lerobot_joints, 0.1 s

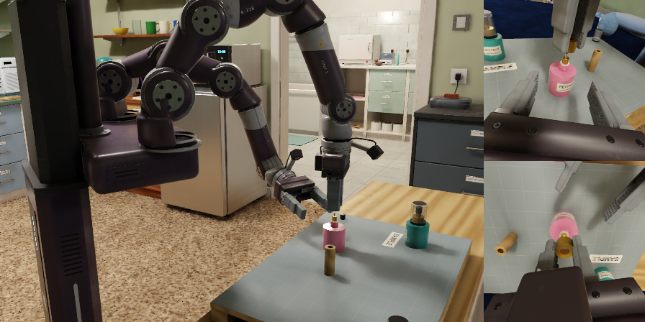R joints 20 30 28 100 0 22 -150, 407 -314 813, 0 0 -100, 77 63 0, 25. L joints -31 69 30 62 -66 -68 -164, 408 -243 775, -4 -97 -24, -100 4 -1, 72. Torso joints 659. Base. Camera -283 -1084 1189, 48 84 -26, 86 -50 -2
{"right_j1.pos": 19.9, "right_j2.pos": 29.5, "right_j3.pos": 28.5, "right_j4.pos": 99.6, "right_j5.pos": 0.5, "right_j6.pos": 22.2, "right_j7.pos": -149.6, "right_grip.pos": 26, "left_j1.pos": -31.1, "left_j2.pos": 69.3, "left_j3.pos": 30.4, "left_j4.pos": 62.4, "left_j5.pos": -66.3, "left_j6.pos": -68.2, "left_j7.pos": -163.9, "left_grip.pos": 77, "t1.pos": 658.9, "forward.pos": 0.0, "left.pos": 0.0, "turn_left.pos": 0.0}

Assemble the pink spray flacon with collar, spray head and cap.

{"right_j1.pos": 20.3, "right_j2.pos": 30.2, "right_j3.pos": 28.8, "right_j4.pos": 99.4, "right_j5.pos": 1.0, "right_j6.pos": 21.5, "right_j7.pos": -151.4, "right_grip.pos": 0, "left_j1.pos": -33.2, "left_j2.pos": 71.5, "left_j3.pos": 29.1, "left_j4.pos": 59.8, "left_j5.pos": -64.6, "left_j6.pos": -66.7, "left_j7.pos": -162.6, "left_grip.pos": 77, "t1.pos": 658.9, "forward.pos": 0.0, "left.pos": 0.0, "turn_left.pos": 0.0}
